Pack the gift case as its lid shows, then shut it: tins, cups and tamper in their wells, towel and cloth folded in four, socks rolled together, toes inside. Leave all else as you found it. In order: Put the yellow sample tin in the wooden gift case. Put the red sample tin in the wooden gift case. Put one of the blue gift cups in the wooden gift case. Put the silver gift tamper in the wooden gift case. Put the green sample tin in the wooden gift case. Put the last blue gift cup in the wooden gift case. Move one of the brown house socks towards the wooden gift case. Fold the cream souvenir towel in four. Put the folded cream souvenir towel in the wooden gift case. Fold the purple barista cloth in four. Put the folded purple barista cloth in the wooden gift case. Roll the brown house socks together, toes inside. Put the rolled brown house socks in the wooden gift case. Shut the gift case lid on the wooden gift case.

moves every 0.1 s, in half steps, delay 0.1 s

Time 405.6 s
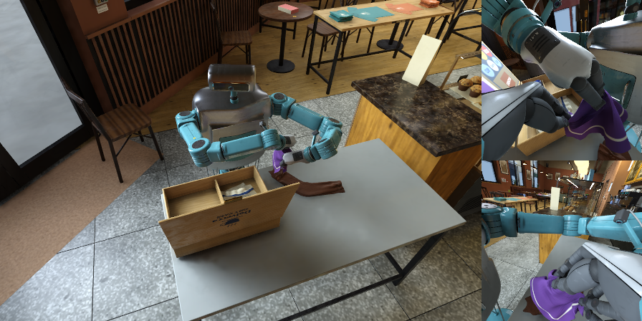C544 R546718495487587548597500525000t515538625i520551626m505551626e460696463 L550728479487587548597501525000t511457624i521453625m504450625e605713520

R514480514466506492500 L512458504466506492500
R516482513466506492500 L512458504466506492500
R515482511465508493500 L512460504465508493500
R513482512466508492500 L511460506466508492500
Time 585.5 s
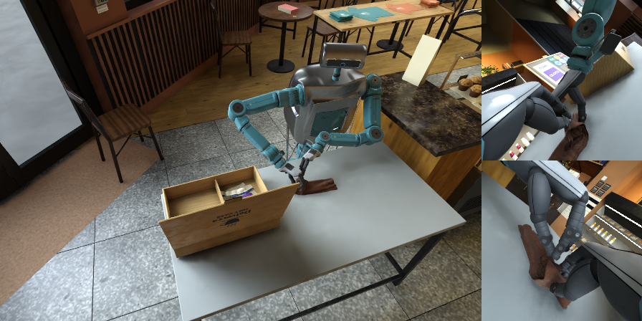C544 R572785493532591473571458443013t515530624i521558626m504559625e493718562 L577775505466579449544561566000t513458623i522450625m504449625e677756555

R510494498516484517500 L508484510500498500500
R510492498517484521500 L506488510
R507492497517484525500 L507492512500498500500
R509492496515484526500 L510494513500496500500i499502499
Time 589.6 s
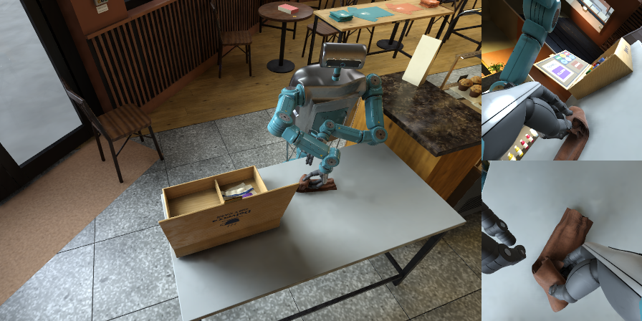C544 R583780493425564514563577488023t515526625i521564626m504565626e544703514 L587768518471580448539560570007t514464625i523442627m504442626e684758557

R510494498495504476500m500516499e475480513 L546488501507516495500t500521498i498480497m500480498
R508492499495506478500 L548486502508516494500t500509499
R507492497495506478500 L548486502508516494500
R505492496495506478500i500501500e467490516 L547488498508516494500
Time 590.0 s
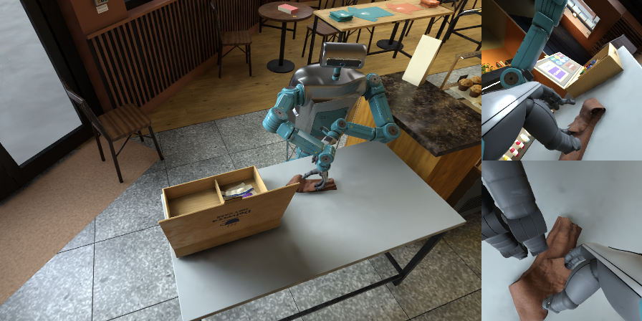C544 R586779492437577514575564483070t515504625i521589625m504589626e538700517 L597765518468584455550555567071t514497624i522411625m504411625e697752555

R503488497496506480500e472482516 L544490493508516492500t501499500
R503482497496506480500e470488517 L543492484508518492500
R504478494496506480500e469486519 L540496477509520490500
R503474492494508481500e472480520 L538496471509520490500
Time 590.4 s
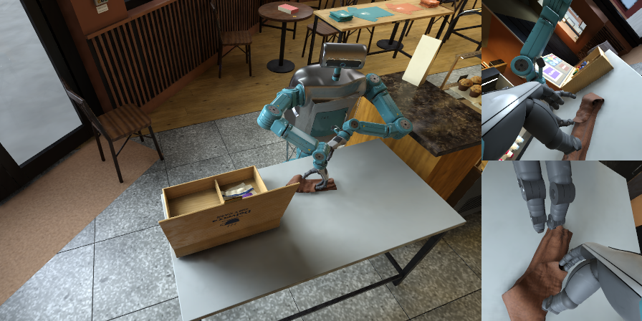C544 R587776491452587513584550477072t515504625i521590625m504591626e532697520 L608763516468588466562547562073t515497624i521409625m504410625e710743554

R502472495495508483500 L539496469509520490500
R502472495496508484500 L541500468508520488500
R501468491494508485500 L538498467508520488500
R500464494495508489500 L537496470509520490500
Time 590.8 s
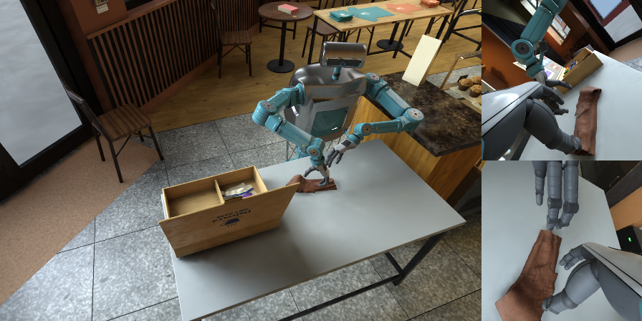C544 R589770490465593512588537470072t515504625i521590625m504591626e526695524 L616763510471592476575538554072t515497624i521409625m504410625e719729554

R499460492496506491500 L537496470509520490500
R498454490496506491500 L539498469508520488500
R494448492498508490500 L538498467508520488500
R490444491499510492500 L535496470509520490500
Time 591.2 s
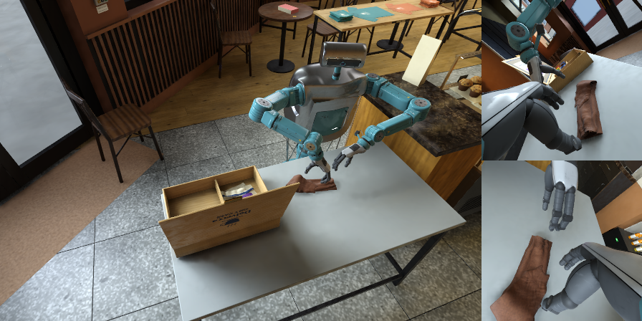C544 R589762488471595511589530465072t515504625i521590625m504591626e522693527 L624763504475595484584530546072t515497624i521409625m504410625e721712553

R489440489497508493500 L531498474507518491500
R487434490496508495500 L523498482506514493500
R486434493498508496500 L513500490505510496500
R491458495499506498500 L507500495
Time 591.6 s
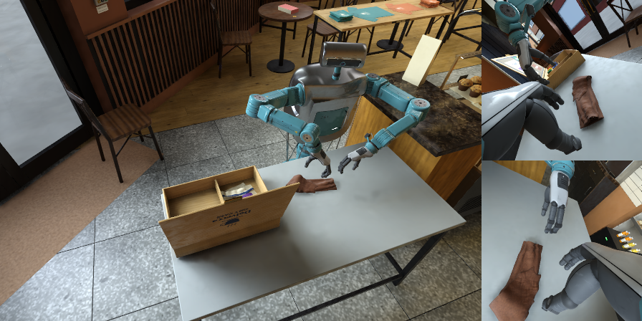C544 R586749486478597510588525459072t515504625i521590625m504591626e518690531 L631762499480598492591522536072t515497624i521409625m504410625e720713553

hold
R500500500500500500500
hold
B500499500
B497492502
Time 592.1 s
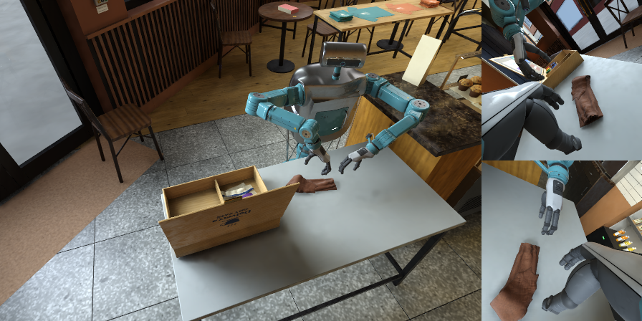C544 R585744486479597510587524457072t515504625i521590625m504591626e517688533 L632762498480598493591521535072t515497624i521409625m504410625e719714552

B493479505
B488466507
L494498502499500498500 B484455509
B482448511
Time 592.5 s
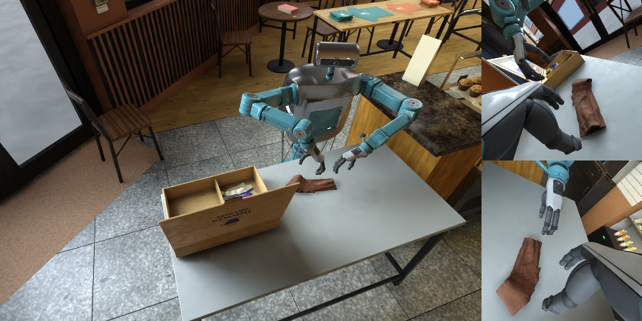C544 R579744486478597510587524458072t515504625i521590625m504591626e510688532 L625762499480598493591521536072t515497624i521409625m504410625e712714554

B481447512
L499502498 B482451511
B486459509
R502500499 B490470507
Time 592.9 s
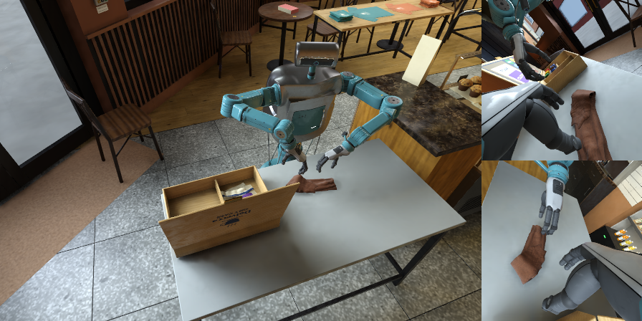C544 R557744487478597509589524461072t515504625i521590625m504591626e489688530 L602762502481598492590521539072t515497624i521409625m504410625e690713560

B494484504
hold
hold
hold
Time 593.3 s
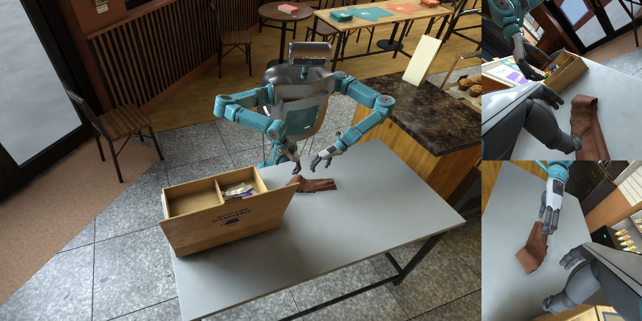C544 R552744486478597509589524462072t515504625i521590625m504591626e481689529 L597762502481598491589521540072t515497624i521409625m504410625e681713561

hold
hold
hold
hold
hold
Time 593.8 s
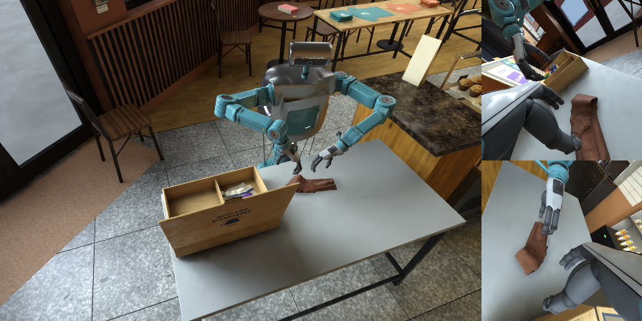C544 R552744486478597509589524462072t515504625i521590625m504591626e481688529 L598762502481598492589521540072t515497624i521409625m504410625e682713561

R493498499
R485494495498502501500
R474490494496506502500
R465488493494508502500e481490521
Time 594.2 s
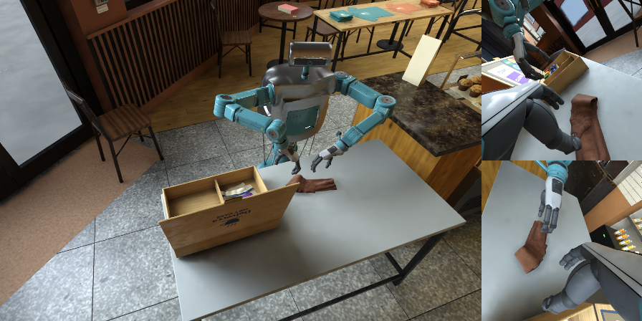C544 R550743486478597509589524461072t515504625i521590625m504591626e480689530 L598762502481598492589521540072t515497624i521409625m504410625e682713561

R453484491495510504500e479488524
R445482492494510502500e473494528
R439482493494512502500e465498536
R433482495494512502500e466498538
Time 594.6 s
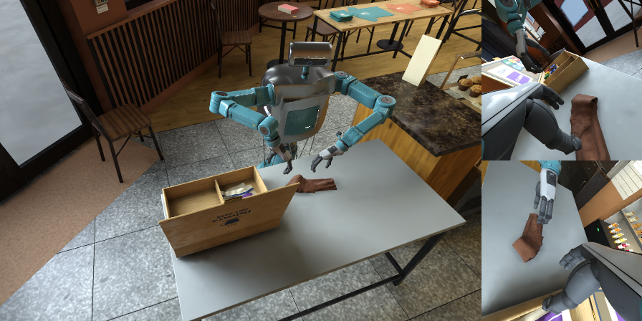C544 R539740484477597506585523453072t515504625i521590625m504591626e475687535 L598762502481598492589521540072t515497624i521409625m504410625e682713561

R430482498496514500500e463504541
R430484503497514497500e461516542
R431490507497514497500e462520544
R437496509498512494500e464526543
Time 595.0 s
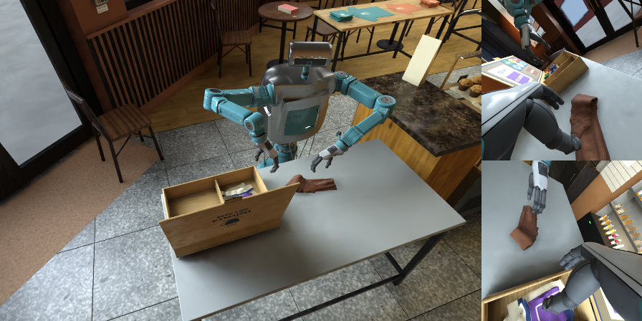C544 R526736484479598505581521445072t515504625i521590625m504591626e467689544 L598762502481598491589521540072t515497624i521409625m504410625e682713561

R445500514499510492500e465536540
R455506516501508491500e469544534
R467512516500504489500e476546527
R482516514502500488500e482552518
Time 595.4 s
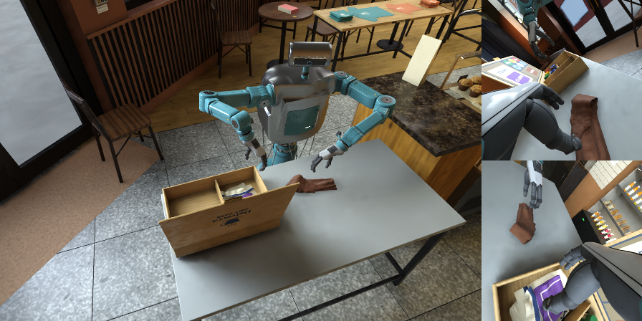C544 R513737487486599506577515438072t515504625i521590625m504591626e459697553 L597762502481598491589521540072t515497624i521409625m504410625e682713561

R497516514501498487500e490560508
R510516513501494487500e494558502
R522518512501490487500e500554494 Le503502501
R536516509501486487500e507554486 Le503502501
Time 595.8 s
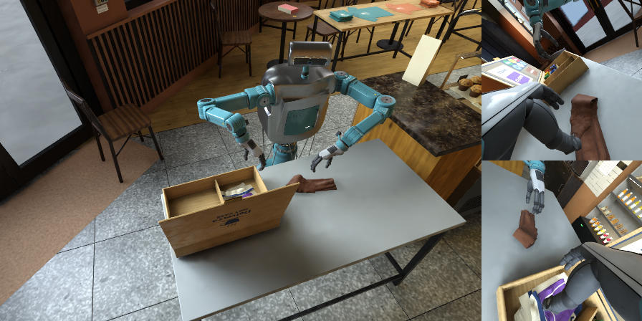C544 R514741490496600506580507441072t515504625i521590625m504591626e456709555 L597762502481598492589521540072t515497624i521409625m504410625e682713561

R546508507498484490500e512546478
R551506507498482490500e518544471
R554502506497480493500e520540470
R557498507497480493500e525532466
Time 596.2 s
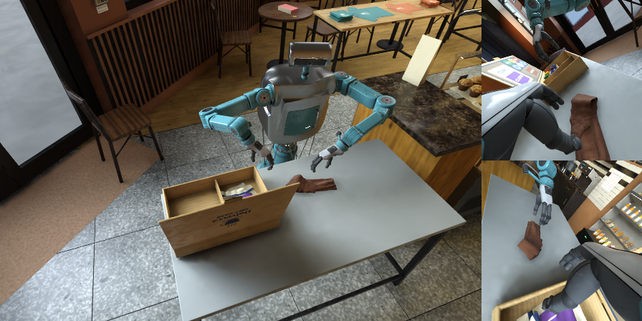C544 R524743491503600505587500451072t515504625i521590625m504591626e459720551 L598762502481598491589521540072t515497624i521409625m504410625e682714561

R556494509496480495500e527526465
R553494508495480498500e527518465
R550492505495480498500e524514469
R544490506495482498500e523508471
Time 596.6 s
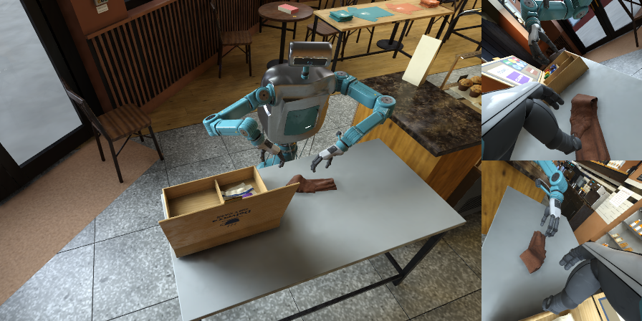C544 R536742493505600502594496465072t515504625i521590625m504591626e464726543 L598762502481598492589521540072t515497624i521409625m504410625e682713561

R535490507496486500500e519504477
R529492508496490500500e516500481
R522494506496492500500e512500487
R514496503498494501500e509500490
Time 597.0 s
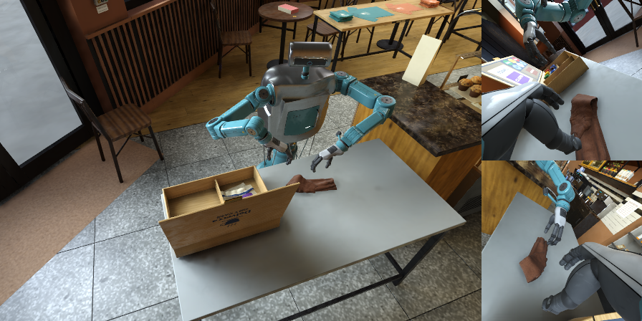C544 R544740494505600499597495475072t515504625i521590625m504591626e469727538 L597762502481598492589521540072t515497624i521409625m504410625e682713561

hold
hold
hold
L508506499501504497500t500495500i500505500m500505500
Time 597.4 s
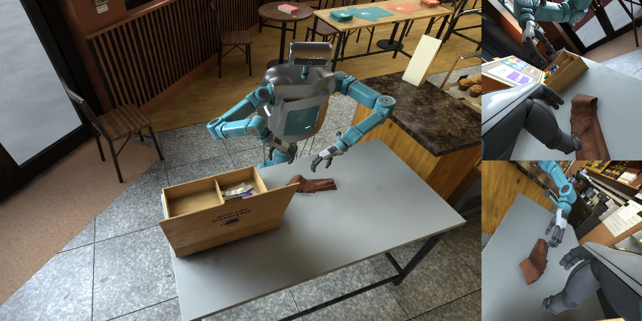C544 R545739495505600499597495477072t515504625i521590625m504591626e470727537 L598762502481598492589521540072t515497624i521409625m504410625e682713561

L519512494502510495500t500493501m500502500
L533524491503518490500t500498500i500503500m500502500
L546532490504524488500t500496500i500503500m500502500
L551536488503528486500t501488499i499509500m500505499
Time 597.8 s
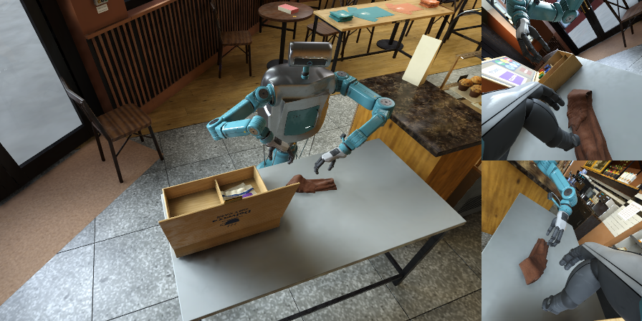C544 R545739495505600499597495477072t515504625i521590625m504591626e470727537 L603766501486599495594515531064t515492625i521414625m504413625e681716561

L549536488503528486500t500498500i500503500m500501500
L541536490504522488500t500503500i500498500
L530538494503516490500m500499500
L516536496
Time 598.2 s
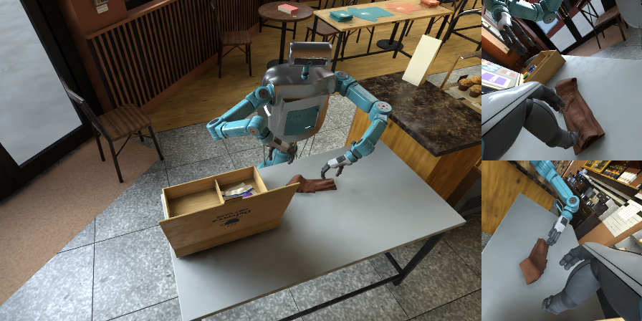C544 R545739495505600499597495477072t515504625i521590625m504591626e470727537 L613774498494600499599506514059t515489625i521416625m504414625e678721559

L506536498501502497500e492510497
L502534499
L500532500
L498528501
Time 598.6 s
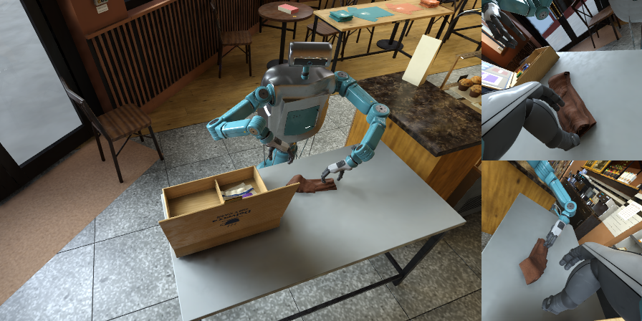C544 R545739494505600499597495477072t515504625i521590625m504591626e470727537 L615781498496600500599504512062t515491624i521415625m504415625e676724559

L500522500
L502518499
L500516500
L500512500
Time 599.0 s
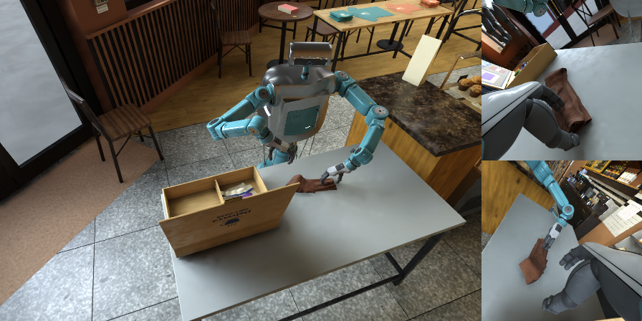C544 R545739495505600499597495477072t515504625i521590625m504591626e470727537 L614786498496600500599504512062t515491624i521415625m504415625e675727559

L500506500
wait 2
Lm500500501
hold
L502502499
hold
Lm500499500
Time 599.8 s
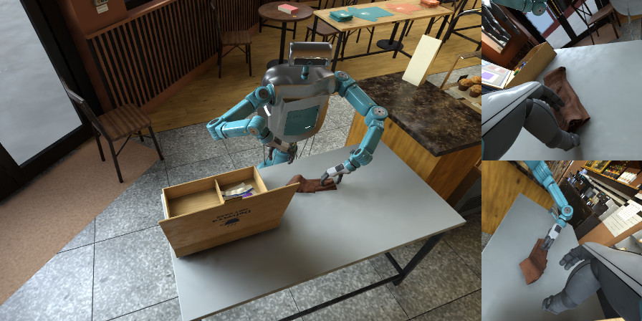C544 R545739495505600499597495477072t515504625i521590625m504591626e470727537 L614787498496600499599505512062t515491624i521415625m504415626e675728559

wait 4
L497502499t500497500i500503500m500503500
L496504500t500495500i500506500m500505500
L493504499m500505500
L493504499t500495500i500505500m500505500
L493504499500500500500t500496500i500505500m500505500
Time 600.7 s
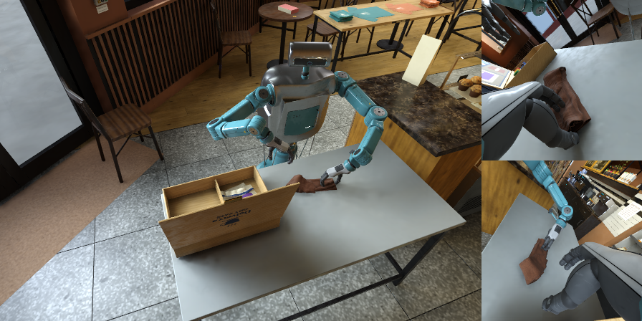C544 R545739495505600499597495477072t515504625i521590625m504591626e470727537 L614787498495600499599505512055t515488624i521419625m504418625e674728559

L494504500t500496500i500505500m500505500
L494504500501500502500t500496500i500505500m500505500
L493504499t500496500i500505500m500505500
L493504499t500496500i500505500m500505500
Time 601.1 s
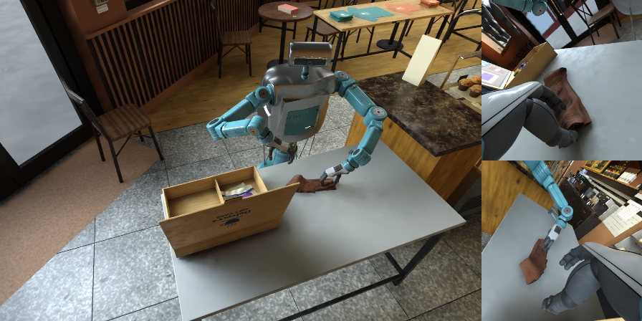C544 R545739495505600499597495477072t515504625i521590625m504591626e470727537 L613787498495600499599505512047t515485624i521423625m504423625e674728558

L494504500499500503500t500495500i500505500m500505500
L494504500t500495500i500505500m500505500
L494504500t500495500i500505500m500505500
L491504499501500502500t500494500i500505500m500505500
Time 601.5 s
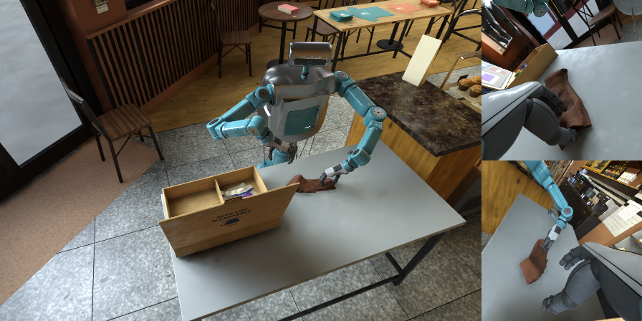C544 R545739495505600499597495477072t515504625i521590625m504591626e470727537 L611787498494600499599507512038t515482625i521430625m504430625e673729558

L493504499500500504500t500494500i500505500m500505500
L494504500t500494500i500505500m500505500
L494506500500500504500t500494500i500505500m500505500
L491506499500500504500t500493499i500505500m500505500
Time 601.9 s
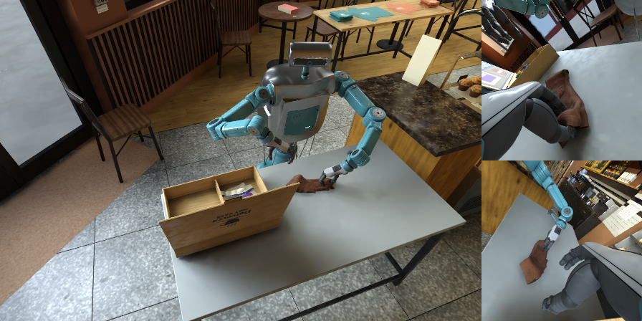C544 R545739495505600499597495477072t515504625i521590625m504591626e470727537 L610787497492600499599508512029t515478625i521435625m504435625e673729558

L493506499500500504500t500493499i500505500m500505500
L494506500500500506500t500493500i500505500m500505500
L494506500500500506500i500505500m500505500
Lt500495500i500506500m500505500
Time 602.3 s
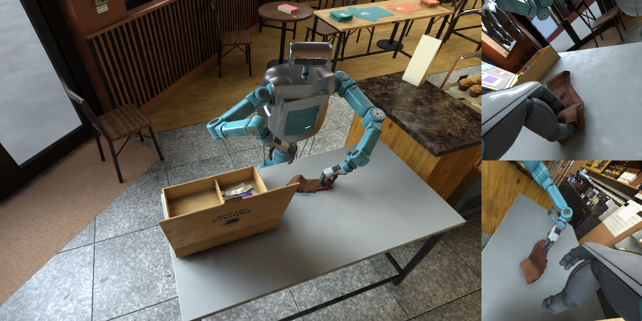C544 R545739495505600499597495477072t515504625i521590625m504591626e470727537 L608787497489599499599511512015t515472624i521442626m504441625e673731558

Lt500493500i500506500m500506500
Lt500492499i500507499m500506499
Lt500492499i500507498m500506499
Lt500491499m500506499
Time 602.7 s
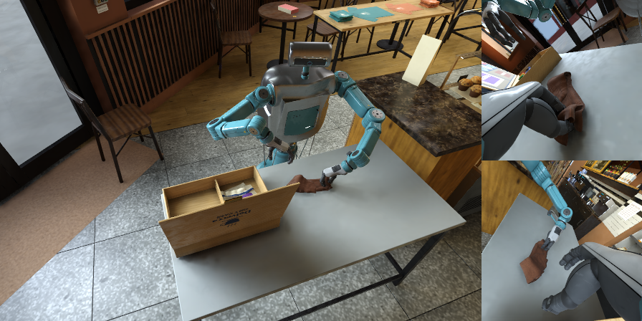C544 R545739495505600499597495477072t515504625i521590625m504591626e470727537 L608787497487599498598513512006t515468625i522447626m504447626e672731558

Lt500495499i499503499m500501499
Lt501487496i498508497m500504498
Lt502479493i498513495m501507497
L501506502t502475491i498516493m501509496
L501504502
L500500500
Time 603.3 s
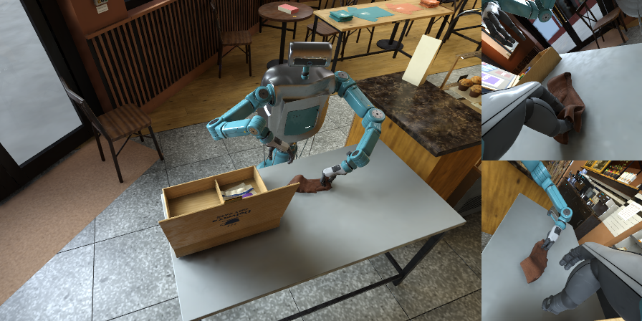C544 R545739495505600499597495477072t515504625i521590625m504591626e470727537 L608787497487599498598513512003t515467625i520449626m504449626e673731558

L498494501499500503500
L496486500
L496480500e504484498
L495476498501498502500
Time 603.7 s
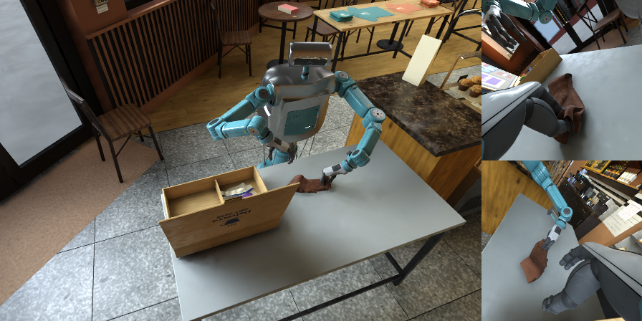C544 R545739495505600499597495477072t515504625i521590625m504591626e470727537 L607785497486599498598514512003t513466625i517449625m505449626e673731559

R500500500 L493474499500498504500
L490468497500498504500
L487458499499498507500
L480448499499496509500
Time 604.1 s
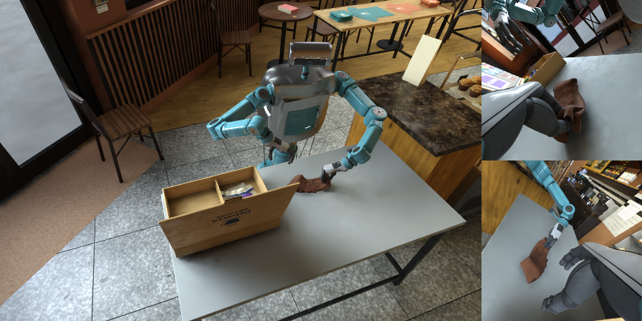C544 R545739495505600499597495477072t515504625i521590625m504591626e470727537 L606780497484599498598516513003t513466625i517449625m505449626e674728558

L478444498499496509500
L477444497499498509500
L477444497497498510500e501476497
L478444498497496510500
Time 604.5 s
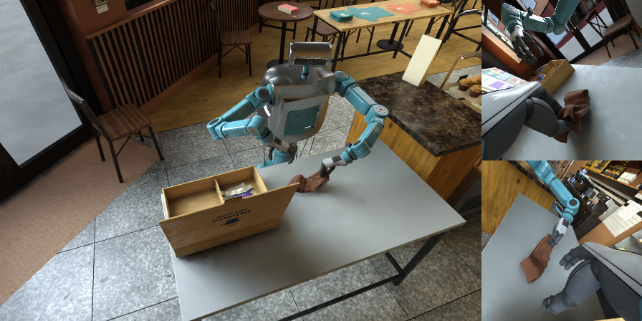C544 R545739495505600499597495477072t515504625i521590625m504591626e470727537 L601768497478597497596523515003t513466625i517449625m505449626e674725558

L480446499499496509500
L481450497499498509500
L484464498499498507500
L491478499
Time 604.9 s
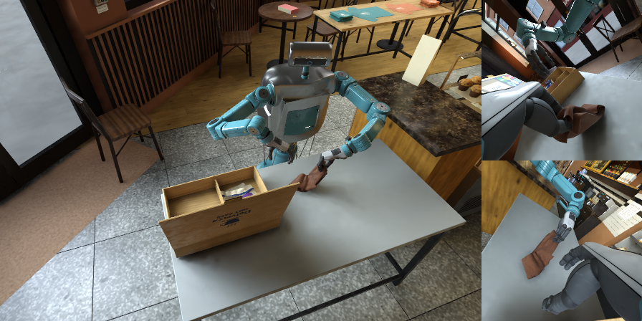C544 R545739495505600499597495477072t515504625i521590625m504591626e470727537 L596756496471596495594529517003t513466625i517449625m505449626e675720557

L496488500499500503500
hold
hold
hold
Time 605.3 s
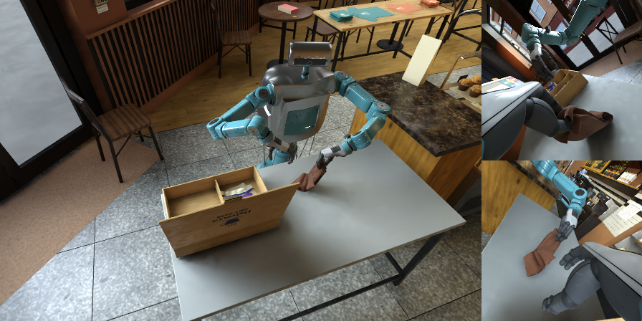C544 R545739495505600499597495477072t515504625i521590625m504591626e470727537 L595753496469595494593531517003t513466625i517449625m504449626e674719557

hold
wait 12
L497492499500498500500
L490482497499498503500
L481466497498496505500
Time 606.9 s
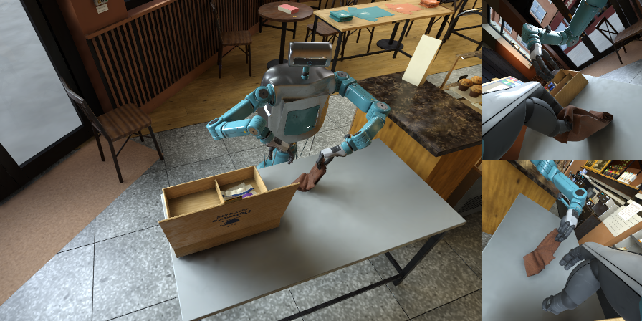C544 R545739495505600499597495477072t515504625i521590625m504591626e470727537 L595753496469595494593531518003t513466625i517449625m505449626e674719557

L476454495499494507500e496476495
L472446494499492509500e493472494
L469442493497492510500e491474495
L469440493497494510500e486476493
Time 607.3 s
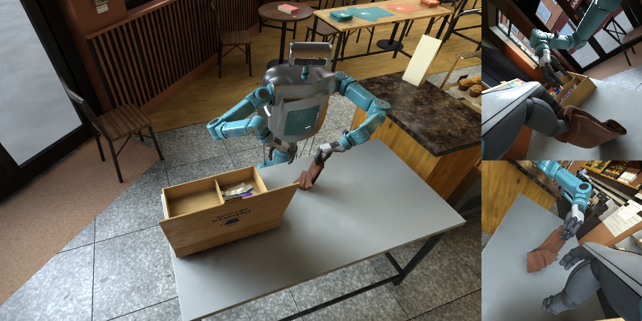C544 R545739495505600499597495477072t515504625i521590625m504591626e470727537 L590743495465593492591536521003t513466625i517449625m504449626e673715556

L470440495497494510500e486476493
L474438494497492510500e493474499
L481438495497492510500e495474498
L488436496497494510500e498474501
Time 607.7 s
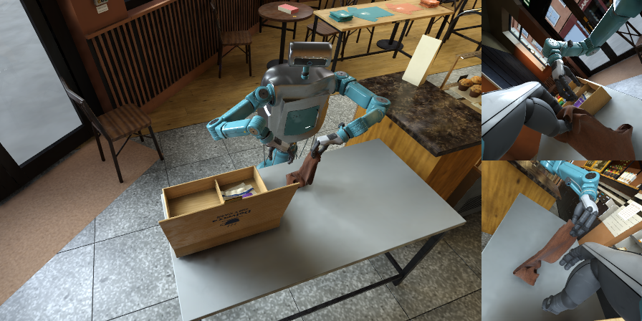C544 R545739494505600499597495477072t515504625i521590625m504591626e470727537 L583730493459591488587542525003t513466625i517449626m504449626e671709555

L495434498496494510500
L497432499496494510500
L500432500497494510500
L499432498497494510500
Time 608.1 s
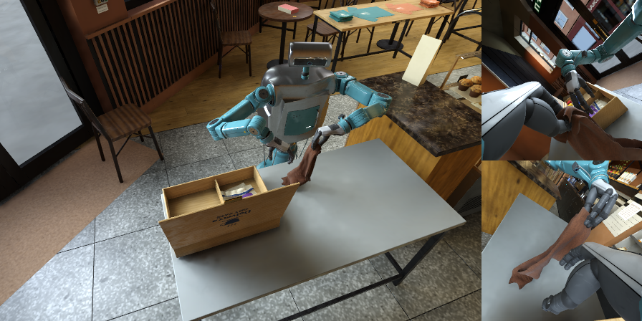C544 R545739495505600499597495477072t515504625i521590625m504591626e470727537 L581716493454587484582549528003t513466625i517449626m504449626e671704555

L499432498497494508500e501466508
L499436498497494508500
L499440498497494508500
L499456498499496507500
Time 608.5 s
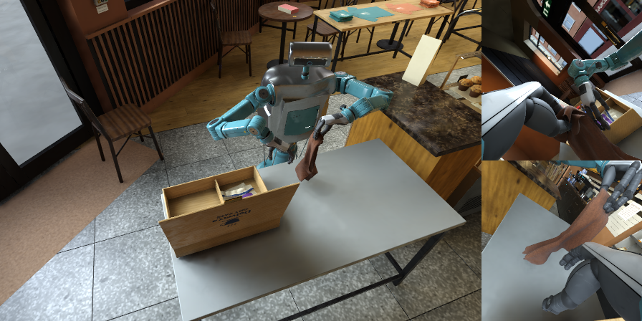C544 R545739495505600499597495477072t515504625i521590625m504591626e470727537 L581701492449584480578555530003t513466625i517449626m504449626e671697557

L500472500
L500488500499498503500
hold
hold
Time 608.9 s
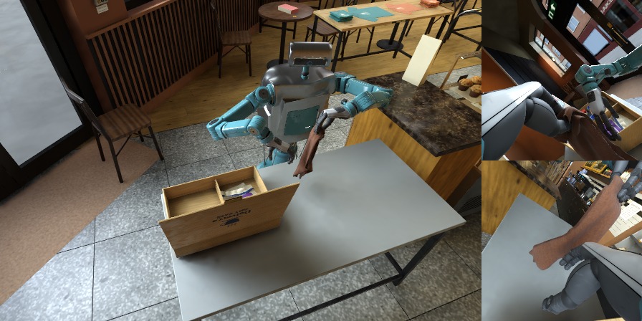C544 R545739495505600499597495477072t515504625i521590625m504591626e470727537 L581694492447582478575558531003t513466625i517449626m504449626e670695557

L500500500
hold
hold
hold
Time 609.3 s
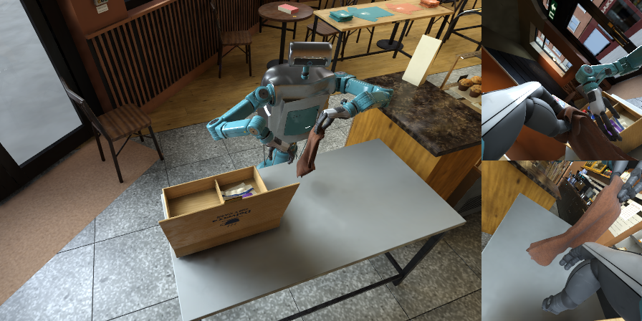C544 R545739495505600499597495477072t515504625i521590625m504591626e470727537 L581694492447582478575558532003t513466625i517449626m504449626e670695557

hold
hold
hold
hold
